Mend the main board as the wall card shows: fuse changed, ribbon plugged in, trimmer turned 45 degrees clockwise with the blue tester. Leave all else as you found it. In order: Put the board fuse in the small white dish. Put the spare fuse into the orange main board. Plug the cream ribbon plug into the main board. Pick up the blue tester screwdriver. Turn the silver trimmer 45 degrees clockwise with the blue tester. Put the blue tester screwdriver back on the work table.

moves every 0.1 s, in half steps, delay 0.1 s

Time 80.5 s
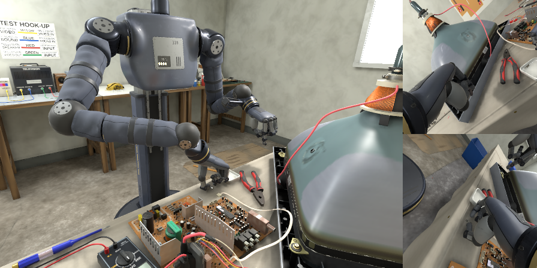C520 R512603407506599487574504567007t517532606i518563607m506544574r490540566l478539560e415543396 L561576445518595473453532582000t521456580i518453624m506456575r490460566l478461560e523567550

Rt500504500
Ri500496500
Ri500495500
Rt500501500
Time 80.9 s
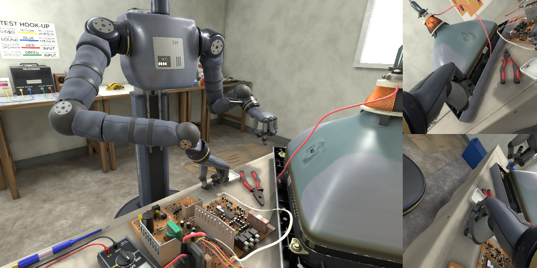C520 R512603407507599487574504567000t517536606i518558608m506544574r490540566l478539560e415543396 L561576445518595473453532582000t521456580i518453624m506456575r490460566l478461560e523567550

Rt500502500i500496500
Rt500503500i500496500
Ri500496500
Rt500504500
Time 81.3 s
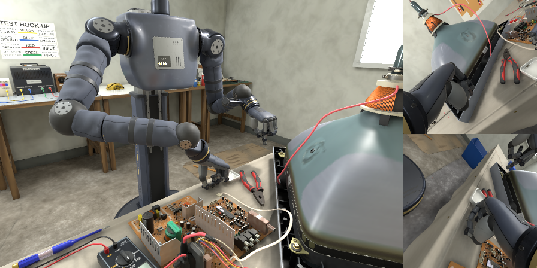C520 R512603407506599487574504567000t517538607i519554608m506544574r490540566l478539560e415543396 L561576445518595473453532582000t521456580i518453624m506456575r490460566l478461560e523567550

Rt500501499i500498499m500500499l501500499
Rt501501498m500500497r500500497l501501498
Rl501500497
Rm500500497r500500497
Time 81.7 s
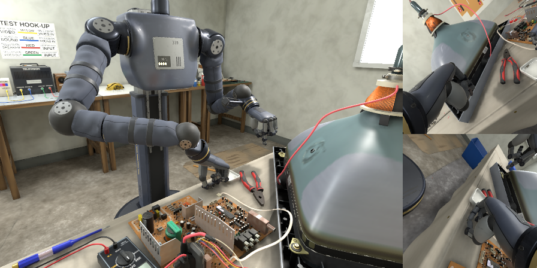C520 R512603407506599487574504567000t517538606i519554608m506544573r490540564l479539558e415543396 L561576445518595473453532582000t521456580i518453624m506456575r490460566l478461560e523567550

Rt500503499m500500497r500501498l500500498
hold
hold
R498490501
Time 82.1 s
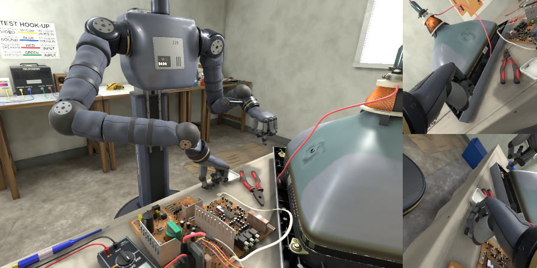C520 R512603407506599487574504567000t517538606i519554608m506544569r490541562l479539556e415543396 L561576445518595473453532582000t521456580i518453624m506456575r490460566l478461560e523567550

R498480501500502500500
R499478498499512498500
R496486495499524498500m500500499r500500499l500501499
R495494494500532497500e477500504
